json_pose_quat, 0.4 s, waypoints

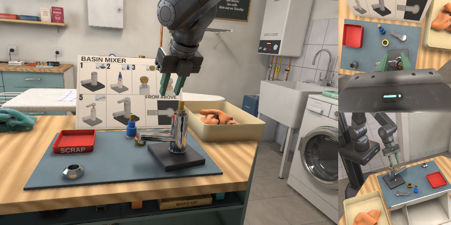R 557 -200 204, 39 -22 -90, -49 -87 0, 34. Camera 199 318 330, 54 -79 -29, -81 -58 6
{"arm": {"position": [0.557, -0.200, 0.204], "rotation": [0.059, 0.942, -0.246, 0.221], "gripper": 0.034}}

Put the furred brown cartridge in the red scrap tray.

{"arm": {"position": [0.517, -0.201, 0.215], "rotation": [0.064, 0.935, -0.245, 0.248]}}
